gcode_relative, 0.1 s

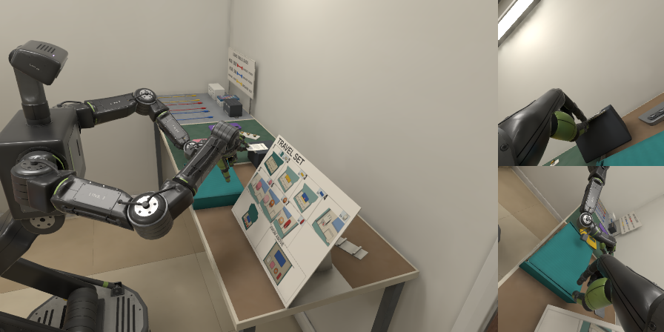R 555 -121 119, 26 1 -97, -2 100 0, 4, tips 15 33 124, 16 60 125, 6 44 74, -10 40 66, -21 39 60. L 709 167 82, 89 4 -46, -46 -2 -89, 0, tips 15 -39 124, 17 -51 125, 7 -43 71, -10 -40 64, -21 -39 57. Base. Camera 310 -1076 680, 28 84 -47, 96 -29 6

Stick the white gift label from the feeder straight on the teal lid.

T1 G91 G1 X0.0 Y0.0 Z0.0 A0.0 B0.0 C0.0 S4.6
T2 M100 (middle) 0.0 0.0 -1.1
